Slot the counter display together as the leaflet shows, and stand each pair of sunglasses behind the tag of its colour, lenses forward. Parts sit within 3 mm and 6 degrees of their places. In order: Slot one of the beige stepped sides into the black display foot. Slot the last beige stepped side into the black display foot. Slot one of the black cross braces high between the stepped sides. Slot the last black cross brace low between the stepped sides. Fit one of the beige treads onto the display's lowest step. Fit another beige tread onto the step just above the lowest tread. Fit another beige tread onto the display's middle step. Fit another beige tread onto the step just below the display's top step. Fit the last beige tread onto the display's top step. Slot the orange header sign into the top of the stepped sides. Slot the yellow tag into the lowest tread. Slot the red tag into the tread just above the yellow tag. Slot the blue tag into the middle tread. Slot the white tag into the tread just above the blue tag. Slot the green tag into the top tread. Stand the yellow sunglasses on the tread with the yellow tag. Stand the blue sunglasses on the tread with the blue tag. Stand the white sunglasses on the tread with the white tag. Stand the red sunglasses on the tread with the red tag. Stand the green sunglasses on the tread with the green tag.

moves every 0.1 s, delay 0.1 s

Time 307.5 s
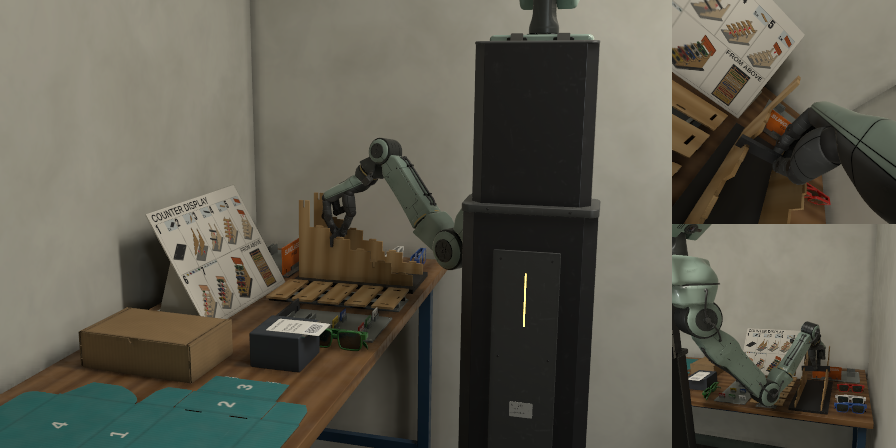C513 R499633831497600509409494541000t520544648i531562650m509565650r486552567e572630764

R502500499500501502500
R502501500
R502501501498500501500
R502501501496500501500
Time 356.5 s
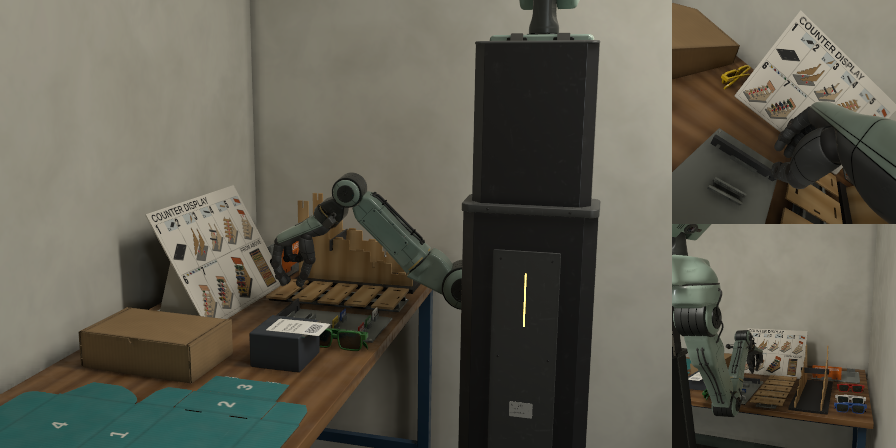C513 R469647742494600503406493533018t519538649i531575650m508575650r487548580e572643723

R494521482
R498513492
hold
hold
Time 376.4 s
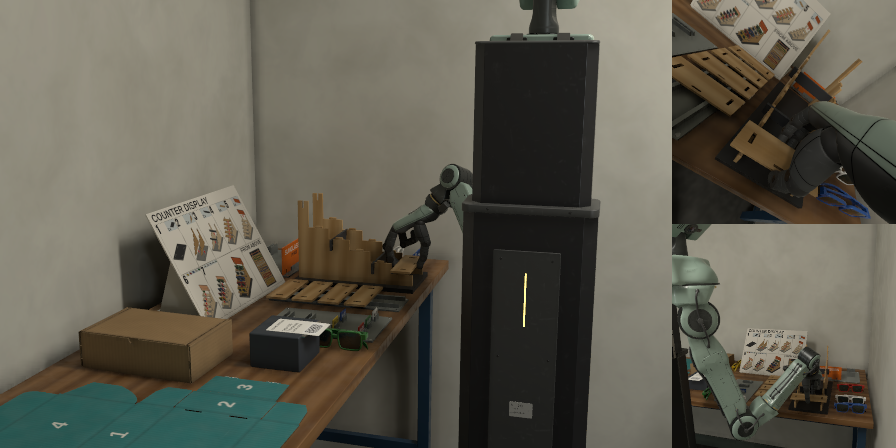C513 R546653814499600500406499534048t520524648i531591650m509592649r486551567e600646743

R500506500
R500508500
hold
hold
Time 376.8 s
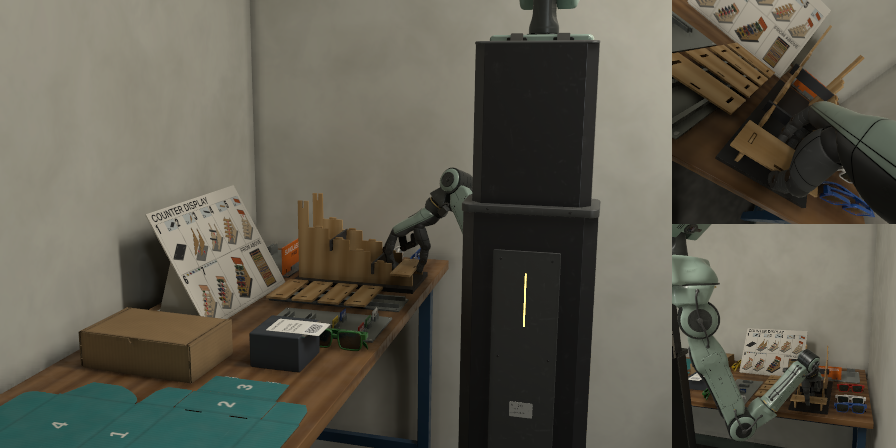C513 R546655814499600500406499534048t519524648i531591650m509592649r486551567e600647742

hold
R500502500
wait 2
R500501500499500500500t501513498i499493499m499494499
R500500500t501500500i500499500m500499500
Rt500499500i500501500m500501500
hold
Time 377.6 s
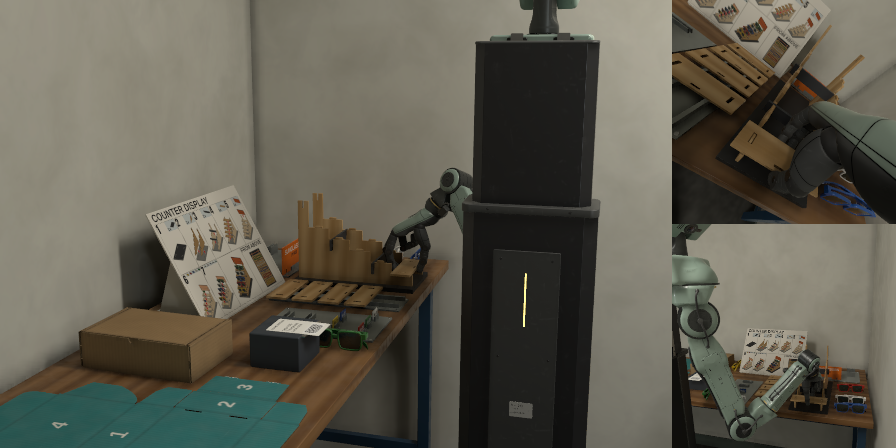C513 R546655814499600499406499534051t519522649i531592650m508592650r486551567e600647742

Rt500500499i500501500m500501500
Rt500499500i500501500m500501500
Rt500496500i500505500m500505500
Rm500504500
R500498500t500496500i500502500m500502500r500499503
R500489500t500498500m500499500r500499506
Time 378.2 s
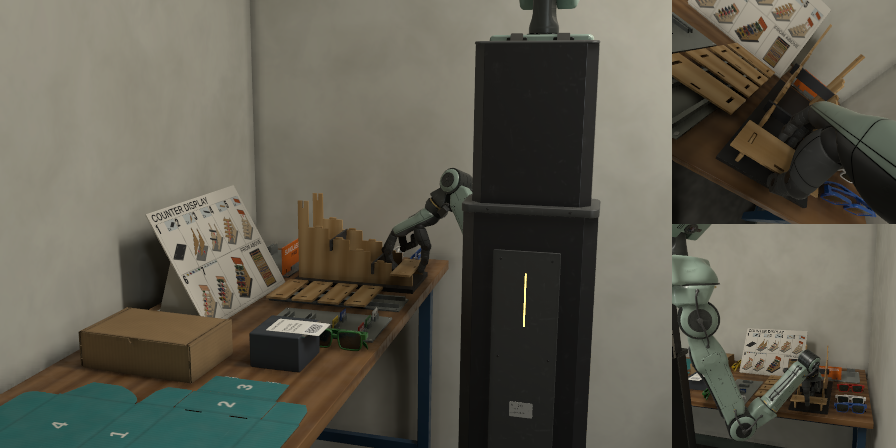C513 R546655814499600499406499534060t519518648i531597650m508597650r486551567e600647742

R499479498r500497508
R494472488r500498508
R487470476r500499506
R480476466
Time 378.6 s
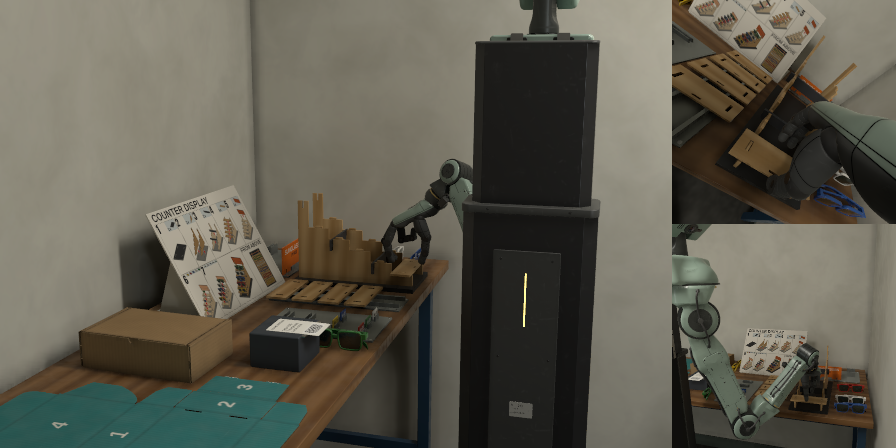C513 R545647812498600499406499534060t519517648i531596650m508596650r487548576e599646745

R474485460500499500500r500500502
R471496458r500500501
R470503458
R470509458499499499500
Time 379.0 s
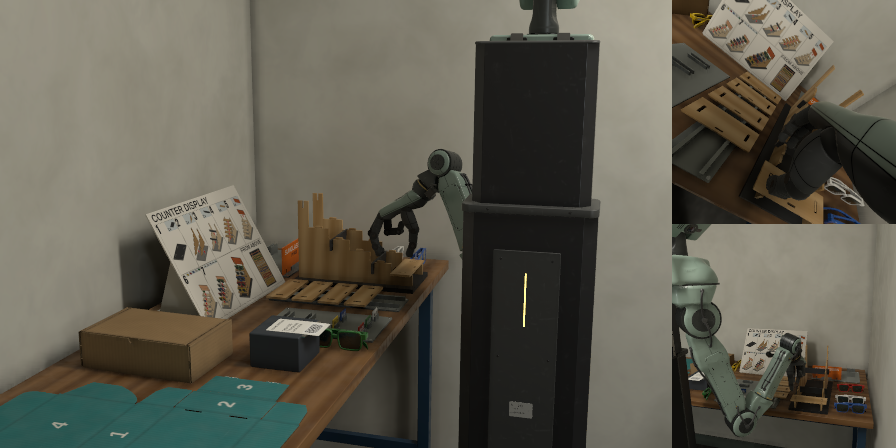C513 R532640793499600500406499534060t519517648i531596650m508596650r487548579e595647738

R470513459
R470518461500499500500
R473522466
R483526479
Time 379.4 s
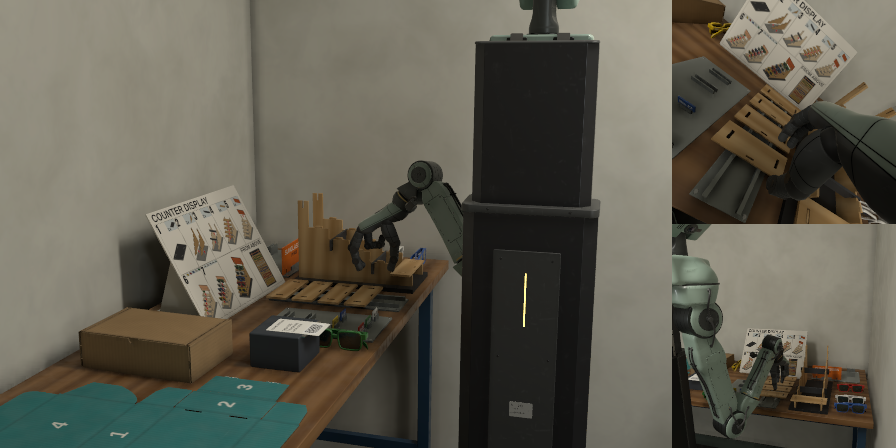C513 R519647775501600500405501533060t519517648i531596650m508596650r487548579e596649728

R493526492
R499517499
hold
hold
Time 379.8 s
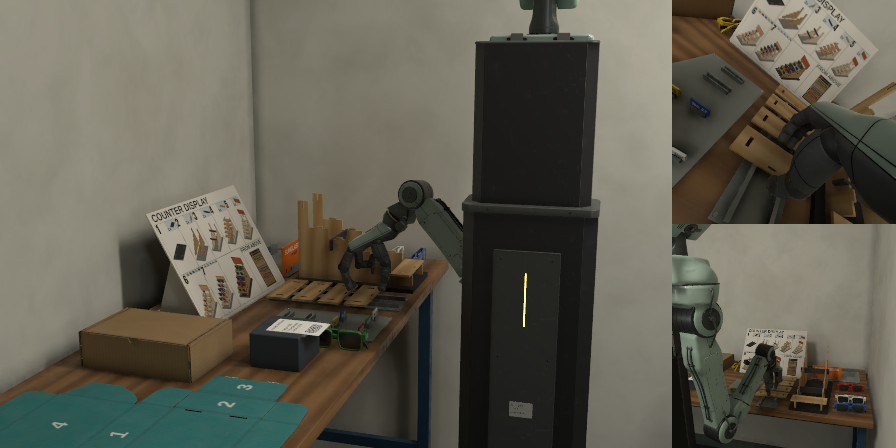C513 R516655771500600500405500532060t519517648i531596650m508596650r487548579e600650724

hold
hold
R500507501
R500514501
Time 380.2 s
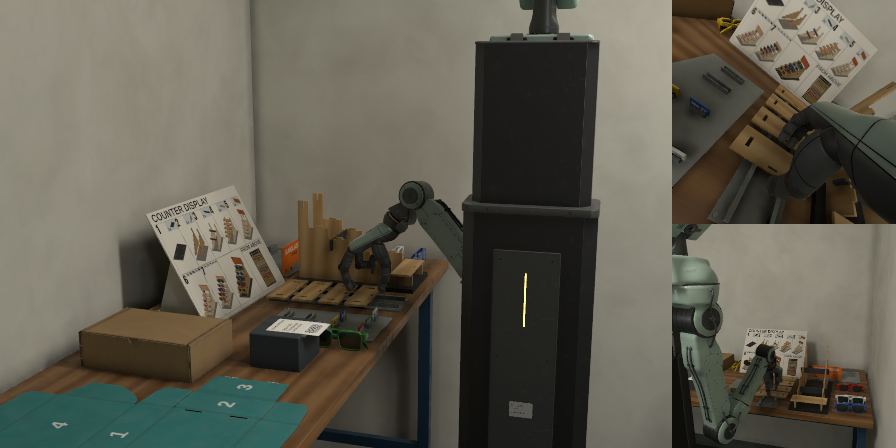C513 R516656771500600500405500532060t519517648i531596650m508596650r487548579e601650723

R503511499
R506503498
R507500498
R506500498
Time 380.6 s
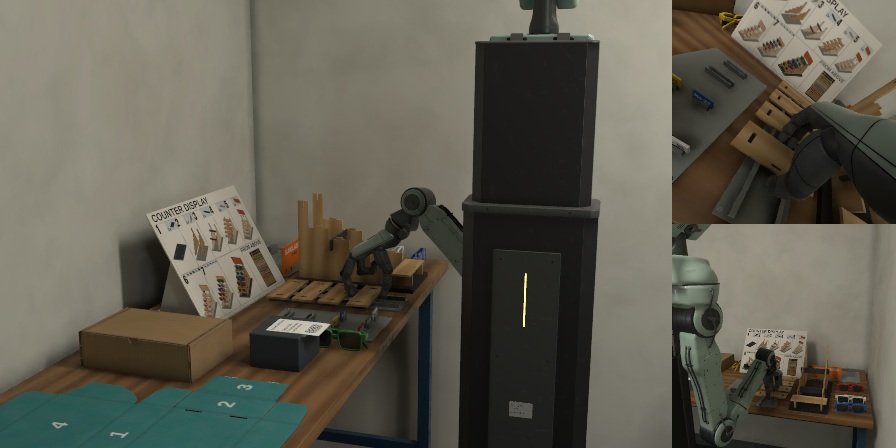C513 R518659771500600500405500532060t519517648i531596650m508596650r487548579e604650721

R503502499
R500503500
R499505500
R499506500
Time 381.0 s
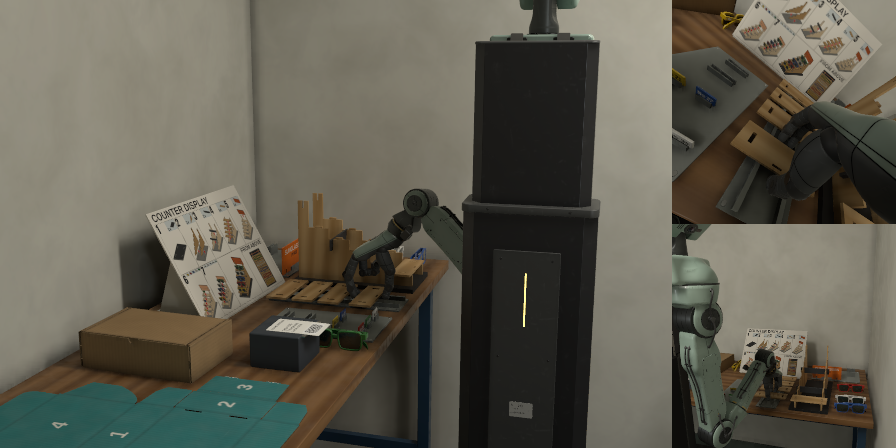C513 R518660770500600500405500532060t519517648i531596650m508596650r487548579e605650720

hold
hold
hold
Rt500502500i499498499m500499500
Rt500505500i499495499m500495500
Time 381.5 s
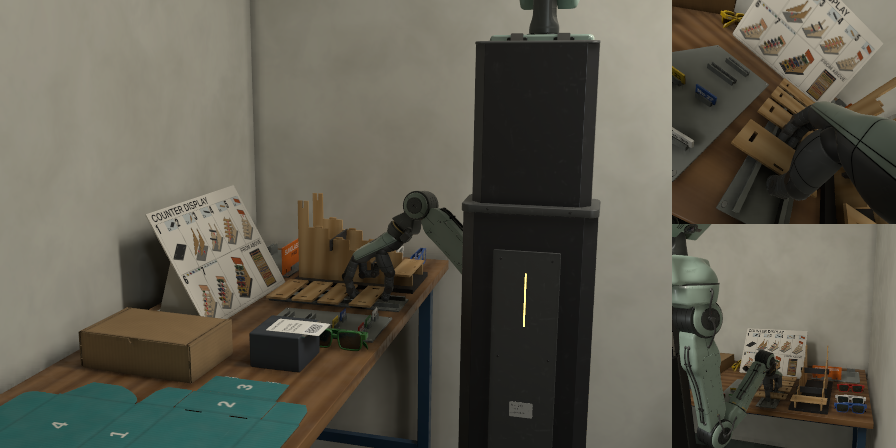C513 R518661770500600500405500532060t519517648i531596650m508596650r487548579e605650720

Ri500495500
Rt500504500i500496500m500495500
Rt500499500i500496500m500495500
Rt500503500i500499500m500499500
Rt501514499i499495500m499495499r500501498
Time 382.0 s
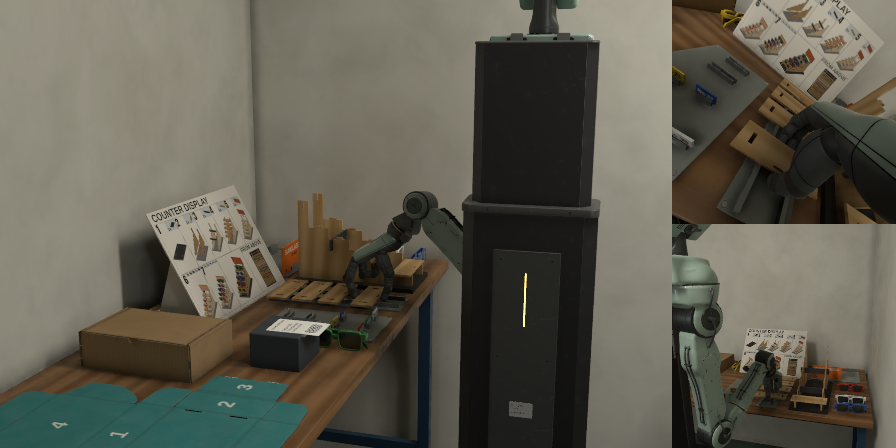C513 R518661770500600500405500532052t519520648i531591650m508591650r487548579e605650720

Rt502524496i499491499m499492498r500500496
Rt502526495i499489498m499489497
Rt502526494i499486497m500486496r500500497
Rr500500497
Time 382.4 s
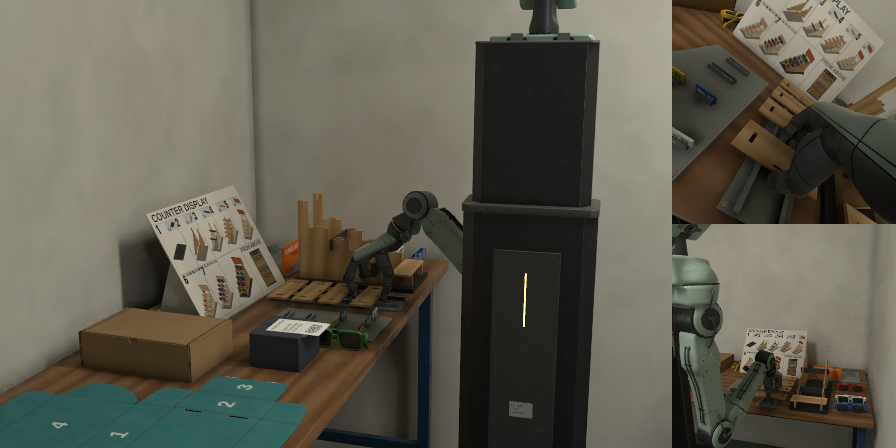C513 R518661770500600500405500532048t520523649i530591650m508590650r487548576e605650720

Rr500500497
Rr500501497
R500499500i499487498r500501497
R501493500
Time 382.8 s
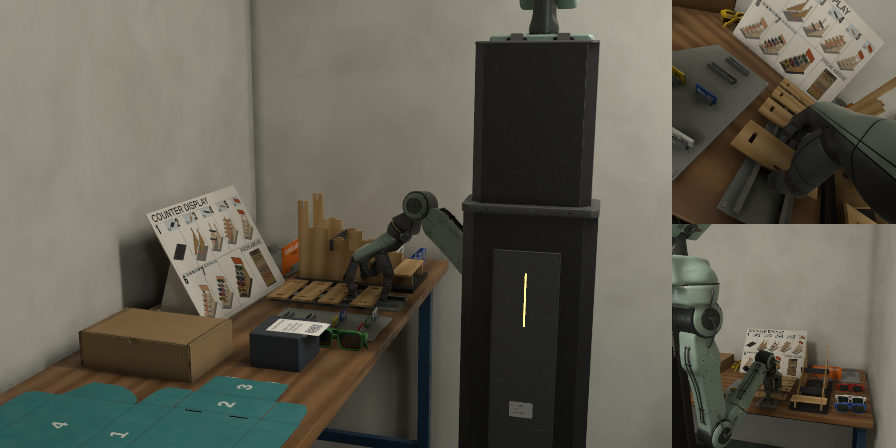C513 R518661770500600500405500532048t520523649i530590650m508590650r487549572e605650720

R502484502r500501497
R506473507
R512464513
R520463522t501526494r500501498
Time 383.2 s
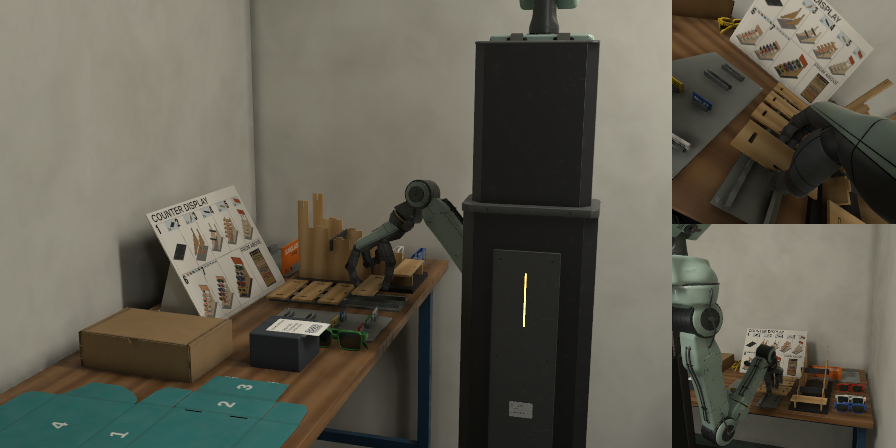C513 R521650773500600500405500533048t520523649i531590650m508590650r486550569e600649725

R526468531
R528480539
R528490545
R522494549
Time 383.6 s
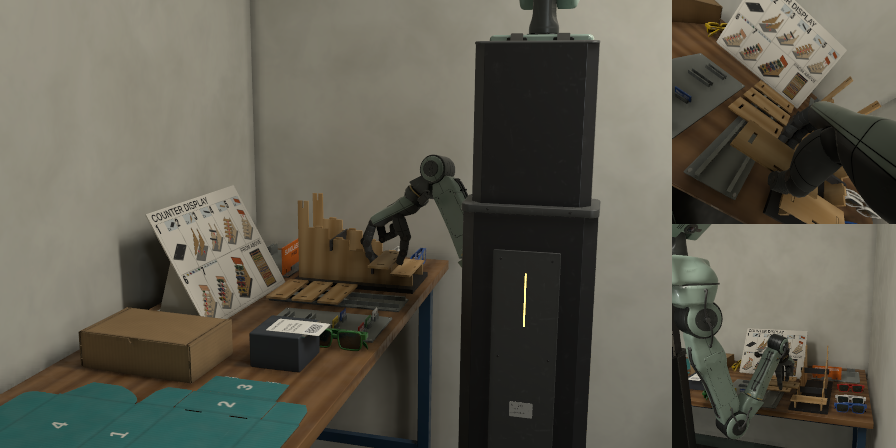C513 R533641790499600500405500532048t519523649i531590650m508590650r486551567e596647737

R513493551
R503492551
R496493548
R495501535
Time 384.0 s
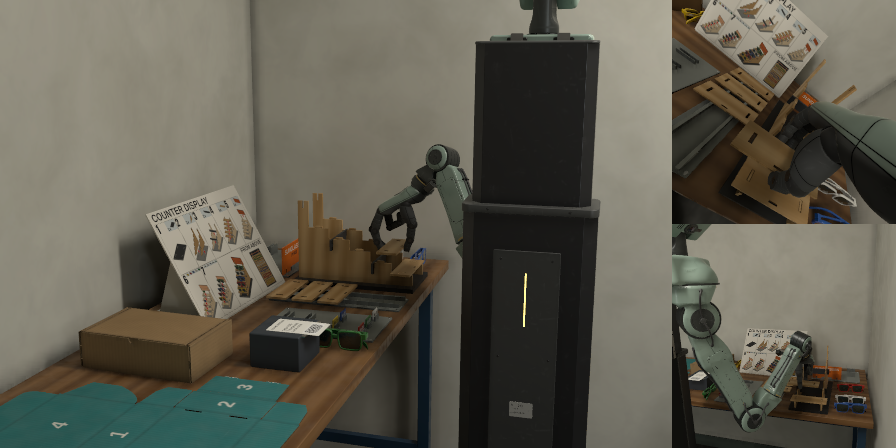C513 R536638809500600499405500532048t519523649i531590650m508590650r486551567e593643750

R495510522
R494516511
R494518504
R496513500
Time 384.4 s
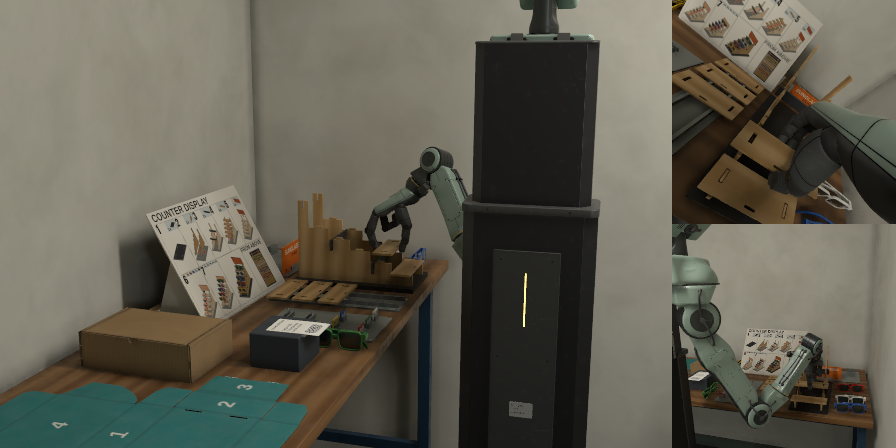C513 R533644818500600499405500532048t519523649i531590650m508590650r486551567e592641754

hold
hold
hold
hold
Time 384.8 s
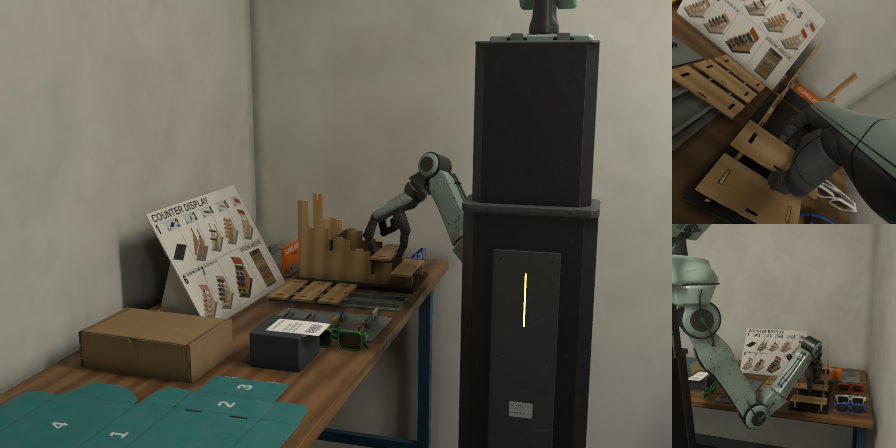C513 R533645818500600500405500532048t519523649i531590650m508590650r486551567e592642753

R498501500
R497502501
R498503501
R499503500
R500505500
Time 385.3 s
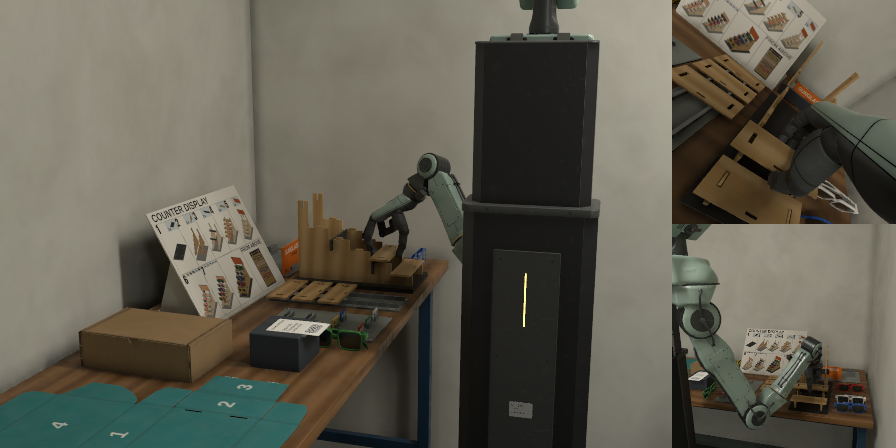C513 R532646819500600500405500532048t519523649i531590650m508590650r486551567e592642753

R501507500
R501505500
R500502500
hold
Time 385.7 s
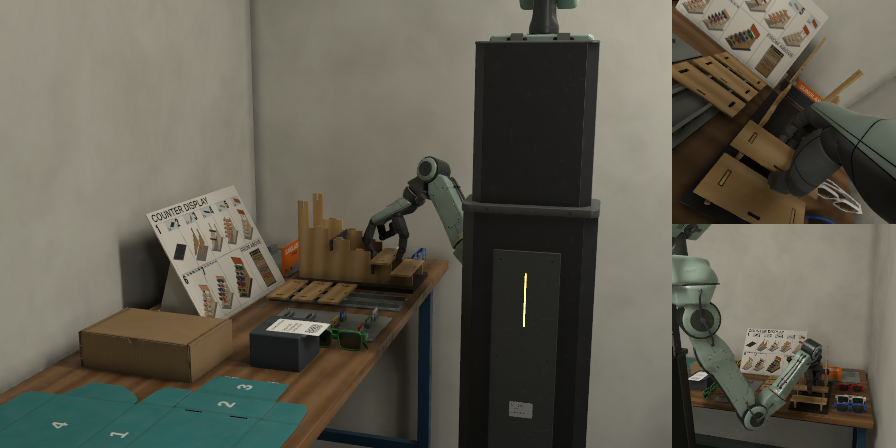C513 R532648819500600500405500532048t519523649i531590650m508590650r486551567e592642752

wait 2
Rt501513498i500493499m500493499
R500500500t500501500i500499500m500499500
Rt500499500i500501500m500501500
hold
Rt500500499i500501500m500501500
Rt500499500i500501500m500501500
Rt500496500i500505500m500505500r500500501
Rt500495500r500498506
Rt501497500i500503500m500503500
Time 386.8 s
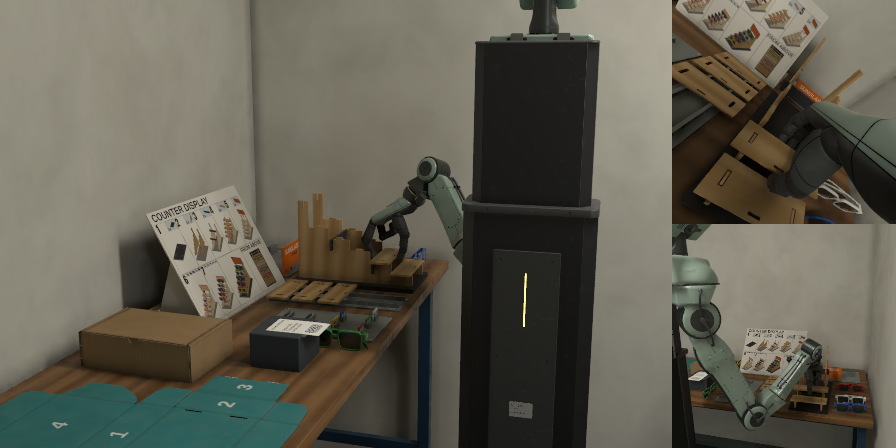C513 R532648819500600500405500532057t519518649i531594650m509595650r486551568e592642752

Rr500499506
Rr500499507
Rt500501500
Rr500499504
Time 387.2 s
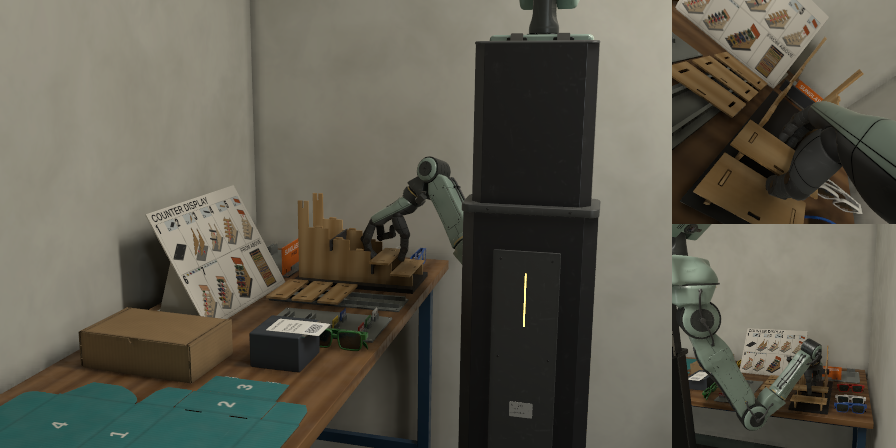C513 R532648819500600500405500532061t520516648i531596650m509596650r487549577e592642752

Rr500500502
hold
R500495500
R500485500
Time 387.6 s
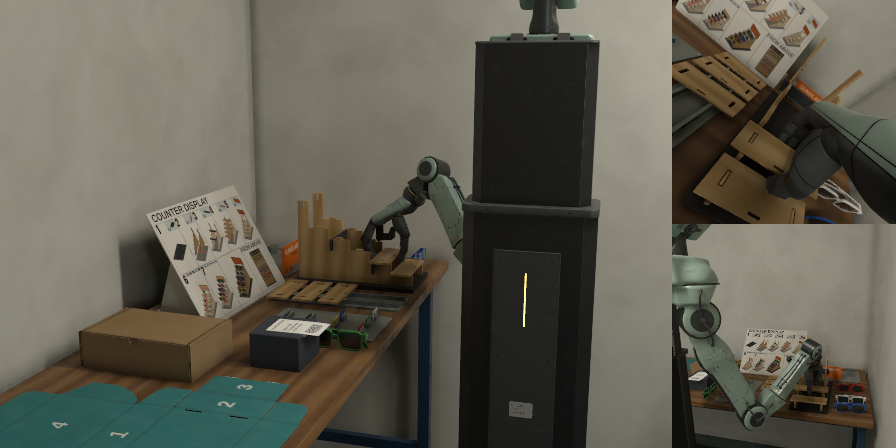C513 R532647819500600500405500532060t520517648i531596650m509596650r487548580e592642753

R498476495
R495471487
R489473476
R483482465
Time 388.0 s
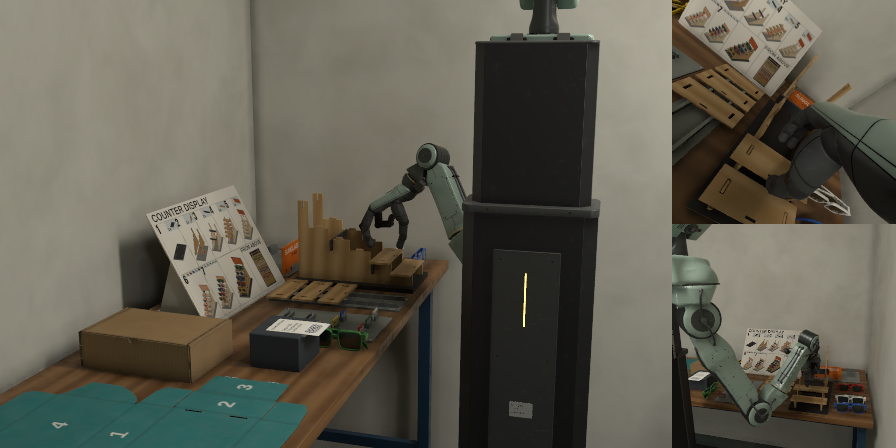C513 R530637815500600500405500533060t519517648i531596650m509596650r487548580e589641756

R477492460
R473500459
R471504460
R470507461
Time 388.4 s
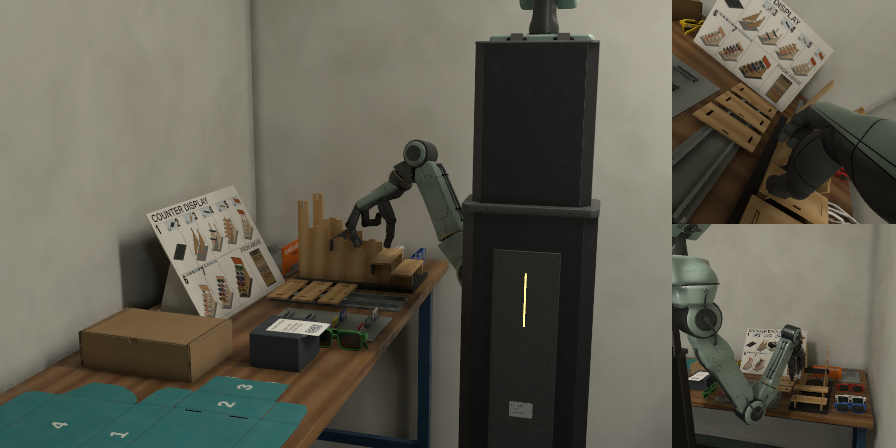C513 R518634795500600500405500533060t519517648i531596650m509596650r487548580e584642747

R470512463
R469516466
R470523471
R474532479
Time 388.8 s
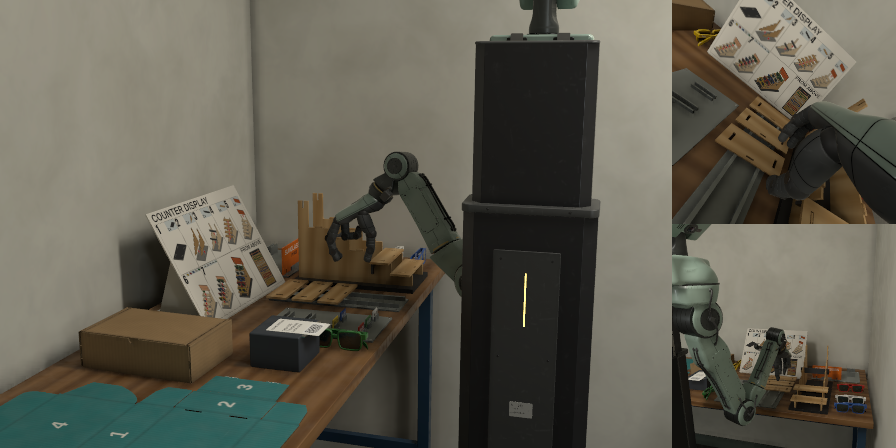C513 R504642780501600500405501533060t519517648i531596650m509596650r487548580e583644737

R482535488
R492531495
R499521500
R501509501
